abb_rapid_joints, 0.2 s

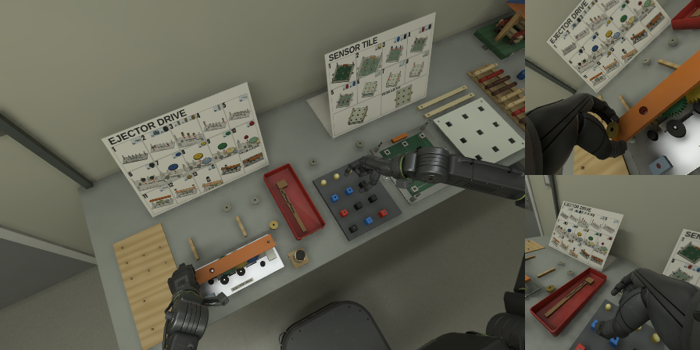R joints 101 63 -99 112 90 -43 51, 529 -160 164, -8 49 -87, 99 17 1, 32, tips 13 9 105, 12 70 105, 5 36 62, -8 34 56, -18 33 50. L joints 111 81 -118 118 63 -55 48, 492 353 81, 0 0 -100, -100 -3 0, 31, tips 12 -18 104, 20 -59 106, 5 -64 106, -9 -34 55, -18 -33 50. Torso joints 642. Base. Camera 345 216 940, 37 -18 -91, -44 -90 0
T_ROB_R: MoveAbsJ [101.4,63.3,-98.6,111.9,90.0,-43.2,50.8], vmax, fine, tool0;
T_ROB_R: g_MoveTo 31.7;
T_ROB_R: Set_thumb [12.9,8.7,104.5];
T_ROB_R: Set_index [12.0,69.6,105.4];
T_ROB_R: Set_middle [5.2,36.4,62.1];
T_ROB_R: Set_ring [-8.3,33.7,55.5];
T_ROB_R: Set_little [-18.0,33.0,49.7];
T_ROB_L: MoveAbsJ [111.2,81.1,-117.5,118.0,63.0,-55.2,47.7], vmax, fine, tool0;
T_ROB_L: g_MoveTo 31.2;
T_ROB_L: Set_thumb [12.4,-17.6,104.4];
T_ROB_L: Set_index [19.9,-59.0,105.6];
T_ROB_L: Set_middle [5.2,-63.9,105.5];
T_ROB_L: Set_ring [-8.5,-33.6,55.4];
T_ROB_L: Set_little [-18.3,-32.8,49.5];
Set_torso [642.4];
Set_base [0.0,0.0,0.0];

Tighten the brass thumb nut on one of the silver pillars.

T_ROB_R: MoveAbsJ [101.1,63.2,-98.7,111.8,89.9,-42.9,50.7], vmax, fine, tool0;
T_ROB_R: g_MoveTo 32.3;
T_ROB_R: Set_thumb [13.0,8.7,104.6];
T_ROB_R: Set_index [12.0,69.7,105.4];
T_ROB_R: Set_middle [5.2,36.4,62.2];
T_ROB_R: Set_ring [-8.4,33.6,55.6];
T_ROB_R: Set_little [-17.7,32.6,49.3];
T_ROB_L: MoveAbsJ [109.2,75.9,-116.6,118.9,54.3,-67.7,74.5], vmax, fine, tool0;
T_ROB_L: g_MoveTo 29.1;
T_ROB_L: Set_thumb [12.5,-17.3,104.4];
T_ROB_L: Set_index [19.8,-59.0,105.5];
T_ROB_L: Set_middle [5.5,-58.4,105.0];
T_ROB_L: Set_ring [-8.6,-33.8,54.9];
T_ROB_L: Set_little [-18.1,-32.8,49.6];
Set_torso [644.5];
